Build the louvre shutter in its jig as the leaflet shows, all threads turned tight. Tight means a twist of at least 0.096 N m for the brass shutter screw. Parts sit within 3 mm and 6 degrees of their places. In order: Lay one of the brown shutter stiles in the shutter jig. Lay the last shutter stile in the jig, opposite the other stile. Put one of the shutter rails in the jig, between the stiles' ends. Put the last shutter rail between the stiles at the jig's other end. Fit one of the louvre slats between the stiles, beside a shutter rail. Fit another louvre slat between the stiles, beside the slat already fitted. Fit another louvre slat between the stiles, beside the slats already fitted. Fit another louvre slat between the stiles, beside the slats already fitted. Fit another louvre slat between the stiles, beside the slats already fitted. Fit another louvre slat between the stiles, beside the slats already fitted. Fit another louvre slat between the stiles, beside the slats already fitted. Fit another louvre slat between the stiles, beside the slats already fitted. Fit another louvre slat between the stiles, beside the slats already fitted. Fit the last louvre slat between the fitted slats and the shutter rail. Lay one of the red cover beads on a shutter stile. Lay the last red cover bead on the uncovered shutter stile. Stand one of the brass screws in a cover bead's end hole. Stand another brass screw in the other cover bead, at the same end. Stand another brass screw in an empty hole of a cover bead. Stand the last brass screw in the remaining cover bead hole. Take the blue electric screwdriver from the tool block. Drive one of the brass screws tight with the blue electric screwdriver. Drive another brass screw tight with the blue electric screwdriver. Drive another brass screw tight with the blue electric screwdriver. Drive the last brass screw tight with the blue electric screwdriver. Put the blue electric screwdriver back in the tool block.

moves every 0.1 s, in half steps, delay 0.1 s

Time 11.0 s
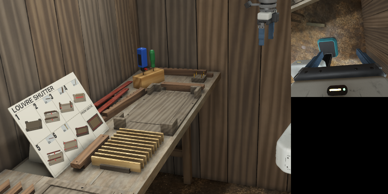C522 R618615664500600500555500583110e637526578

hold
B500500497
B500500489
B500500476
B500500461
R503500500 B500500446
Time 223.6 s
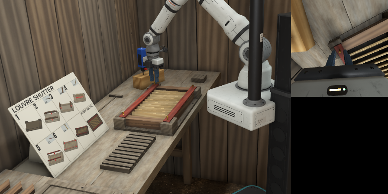C522 R495678746500600500572500430030e550554707

R472418549
R466422554
R462424556500498500500
R459424556
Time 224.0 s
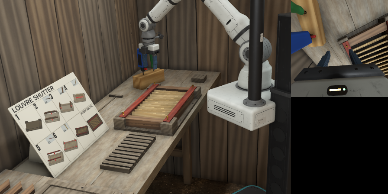C522 R490661754500600500572500431062e553552707

R459424550500498500500
R459426544500498500500
R463440549500498500500
R469458560500498500500
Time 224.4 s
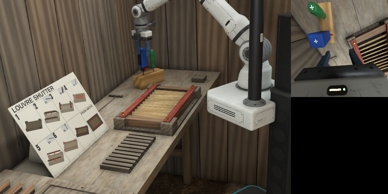C522 R481645765500600499573500432062e551555711

R479482562500498500500
R489496555
R496502531
R500500511
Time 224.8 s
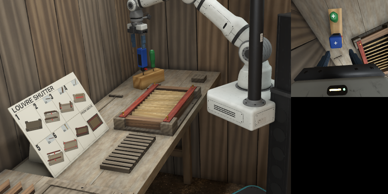C522 R477640777500600499574499433062e547564718

hold
hold
R512510516500502500496
R522524529500504500500
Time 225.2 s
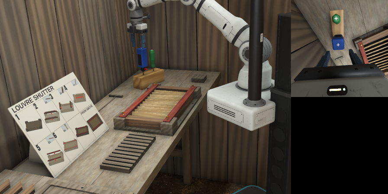C522 R476640778500600499574500433062e546565719

R521544527500504500500
R510558513
R503566503
R501566501
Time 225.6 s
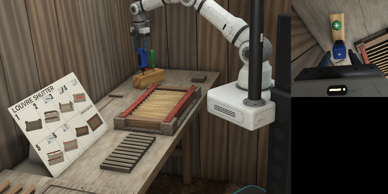C522 R480648783500600499573500431058e547568722

R501562501
R500550500
R501528499
R501510499
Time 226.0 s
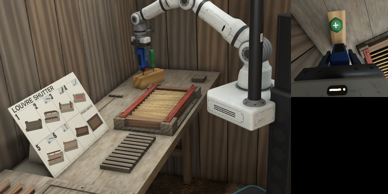C522 R480659783500600499573500431058e545572724

hold
R500498500500500500472
hold
hold
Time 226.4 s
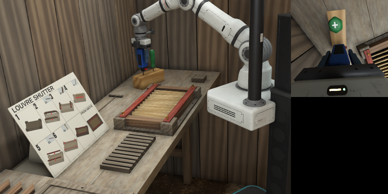C522 R480662783500600499573500431056e545572724

hold
R501500499
hold
hold
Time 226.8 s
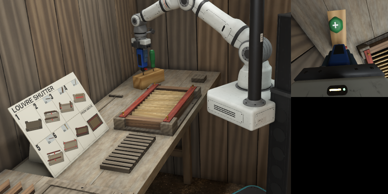C522 R480662783500600500573500431042e545572724

hold
R501474499
R501446499
R500424500
R500422497
R499422493
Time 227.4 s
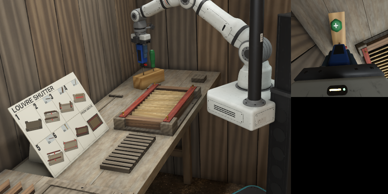C522 R480653783500600499573500431042e546569723

R496428482
R493444452501498501500
R488466420500496500500
R483482398500494500500
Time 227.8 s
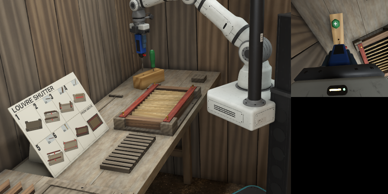C522 R479640779500600500573500432042e548563718

R483492392500494500500
R481498391500494500500
R483500389500494500500
R483500389500494500500
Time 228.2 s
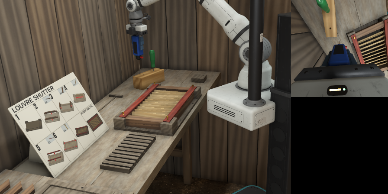C522 R476638757500600500576500435042e550553706

R484498391499494499500
R483498392499494499500
R481500391500494500500
R481500391500494500500
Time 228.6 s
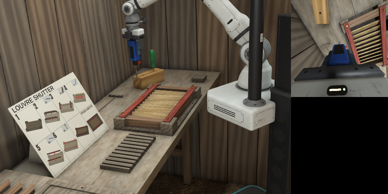C522 R472638734500600500578500438042e550547695

R483498389499494501500
R481498391499494501500
R481498391500494500500
R481498391500494500500
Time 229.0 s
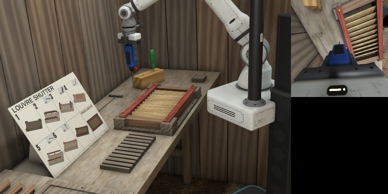C522 R469639712500600500581500441042e550544685

R484500391499494499500
R484500391497494500500
R483500392499494501500
R481498391500494500500
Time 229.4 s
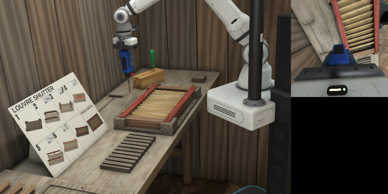C522 R465639689500600500584500445042e549543675

R483498389500494500500
R481500391500494500500
R483500395499494501500
R485498412
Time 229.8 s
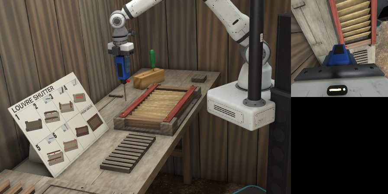C522 R462639666500600500586500449042e547544666

R490498432500496500500
R495498463
hold
hold
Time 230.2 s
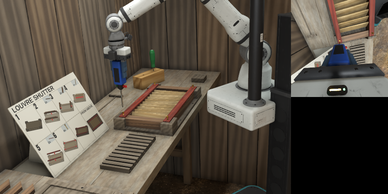C522 R459640652500600500587500451042e545546660

hold
hold
hold
R500508500
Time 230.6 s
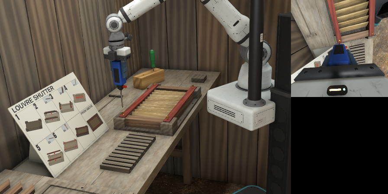C522 R459640652500600500587500451042e545546660

R500518500
R501522501
R501518501
R501514501
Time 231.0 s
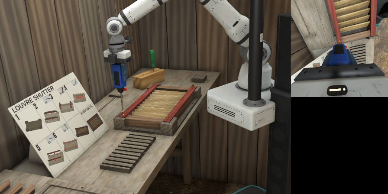C522 R459643652500600500587500451042e544547660

R500514500
R500512500
R500512500
R499514501
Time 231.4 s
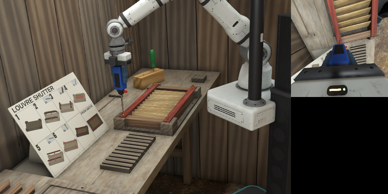C522 R460645652500600500587500451042e543547660

R499516501
hold
hold
R500516500
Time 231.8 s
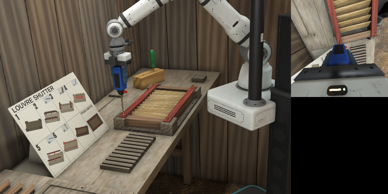C522 R459646652500600500587500451042e543548660

hold
R500516500
hold
R499516501
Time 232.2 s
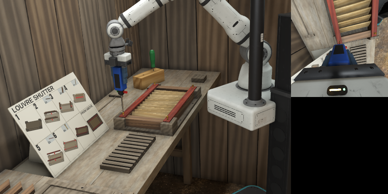C522 R460646652500600500587500451042e543548660

hold
hold
R500514500
R500514500
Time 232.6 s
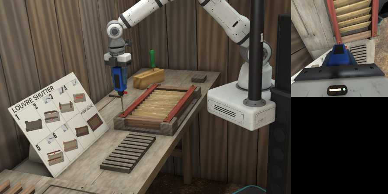C522 R459647652500600500587500451042e543548660

hold
R499514501
hold
hold
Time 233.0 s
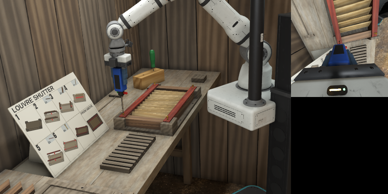C522 R459647652500600500587500451042e542548660

hold
R501512501
R501512501
R500512500
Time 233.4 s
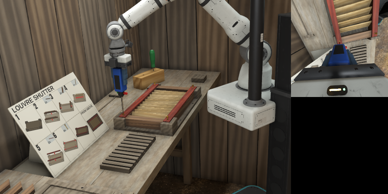C522 R460647652500600500587500451042e542548660

R499512501
hold
R499512501
R500512500
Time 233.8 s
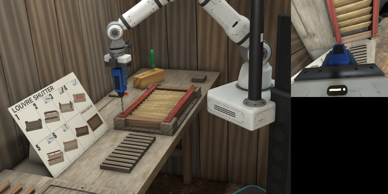C522 R459648652500600500587500451042e542548660

R500512500
hold
R499512501
hold
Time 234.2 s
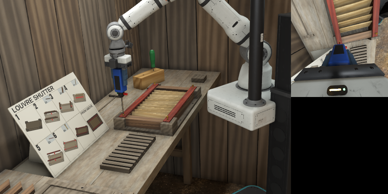C522 R459648652500600500587500451042e542548660

hold
R501512501
hold
hold
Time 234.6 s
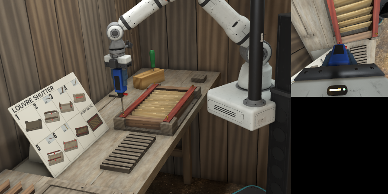C522 R460648652500600500588500452042e542548660

hold
hold
hold
hold
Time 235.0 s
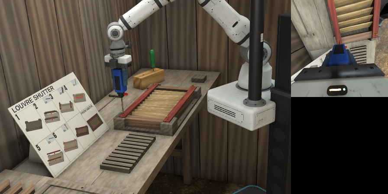C522 R460648652500600500588500453042e542548660

hold
R499504501501502499500
R499500501501498499500
R500496500501488499500
R501494501501478501500
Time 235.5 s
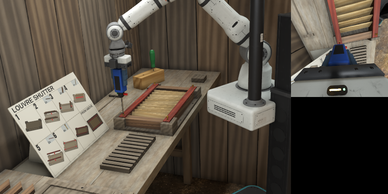C522 R459648652501600500588499453042e542548660

R501486501501482501500
R501478501
R507460496
R520448492
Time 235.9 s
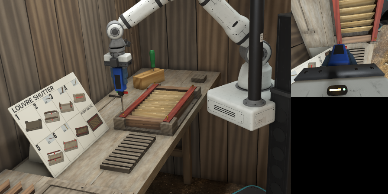C522 R459646652500600500593500463042e543547660

R549454481500502500500
R577474471
R596490461500504500500
R601496459500504500500
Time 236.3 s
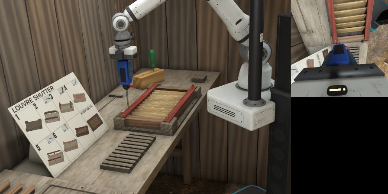C522 R466639650500600500593500462042e552541659

R603500457499504499500
R601500459499504499500
R601500459
R600500460500504500500
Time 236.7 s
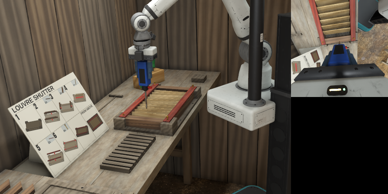C522 R489639640500600500591500459042e568532657

R584500467
R564500475
R534500487500502497500
hold
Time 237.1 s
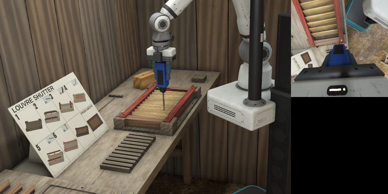C522 R506639634499600500591501458042e580528656

R500498500
hold
hold
hold
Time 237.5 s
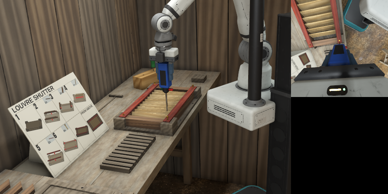C522 R508639633501600501590500457042e581528656

R500510500
R500522500
R500526500
R499520501
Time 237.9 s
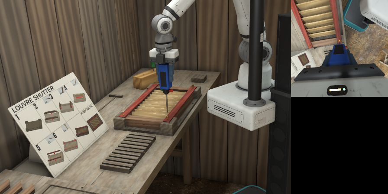C522 R509641633501600501590500457042e580528656

R501516501
R500514500
R500512500
R500510500
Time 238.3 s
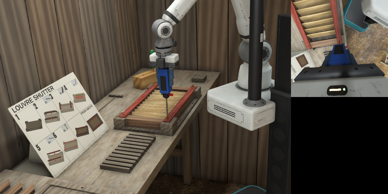C522 R508646633500600500590500457042e577529655

R501512501
R501514501
hold
R500514500
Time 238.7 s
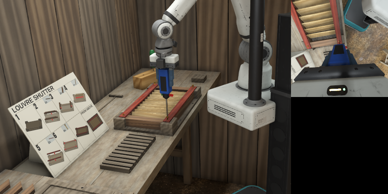C522 R508646633500600500590500457042e577529655

R500514500
R500514500
R501514501
R501514501
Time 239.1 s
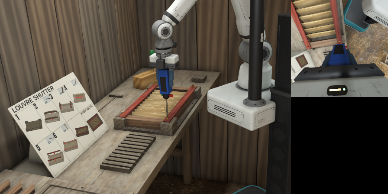C522 R508646633500600500590500457042e577529655

R501514501
hold
R500514500
hold
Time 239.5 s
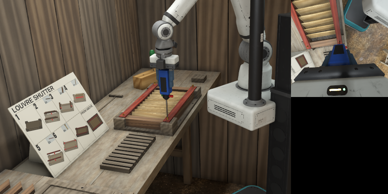C522 R508647633500600500590500457042e577529655

hold
R501512501
R501512501
hold
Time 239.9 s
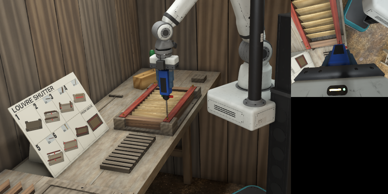C522 R508647633500600500590500457042e576529655

R500512500
hold
hold
R501510501
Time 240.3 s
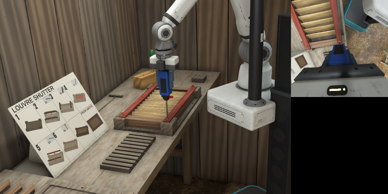C522 R508648633500600500590500457042e576529655

R501510501
R501510501
R500510500
R500510500
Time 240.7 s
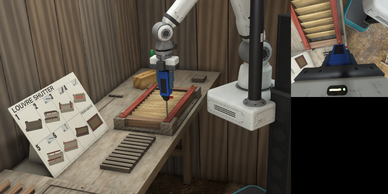C522 R508648633500600500590500457042e576529655

R500510500
R501510501
R501510501
R501510501500500500500
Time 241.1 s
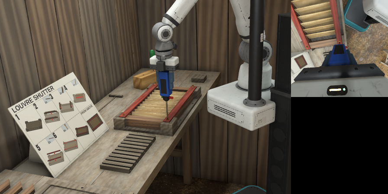C522 R508648633500600500590500457042e575529655

hold
R500512500
hold
hold
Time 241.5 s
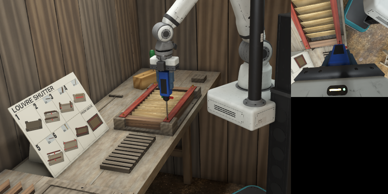C522 R508648633500600500591500458042e576529655

hold
hold
hold
hold
hold
